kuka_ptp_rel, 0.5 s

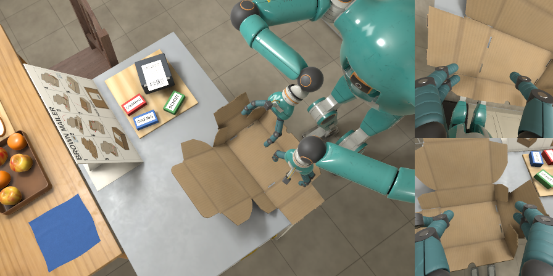R joints 125 50 -72 120 -120 102 7, 545 -50 931, 68 -9 -73, -7 -100 5, 110, tips 0 -64 145, 12 63 147, -12 63 147. L joints 139 65 -97 102 -70 74 -10, 531 115 878, 6 -10 -99, 30 -95 12, 92, tips 0 56 146, 12 -53 147, -12 -52 147. Torso joints 327. Base. Camera 850 293 2018, -13 -34 -93, -84 54 -8

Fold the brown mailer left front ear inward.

R: PTP_REL {A1 -1.74, A2 -7.01, A3 -3.40, A4 -6.73, A5 -4.85, A6 -2.12, A7 0.87}
R: GRIP(110.1)
L: PTP_REL {A1 3.12, A2 17.66, A3 -0.74, A4 15.03, A5 2.53, A6 -6.08, A7 28.67}
L: GRIP(57.7)
L: SET_thumb({thumb_x 0.0, thumb_y -13.5, thumb_z 0.3})
L: SET_index({index_x 0.0, index_y 17.8, index_z 0.7})
L: SET_middle({middle_x 0.0, middle_y 17.9, middle_z 0.4})
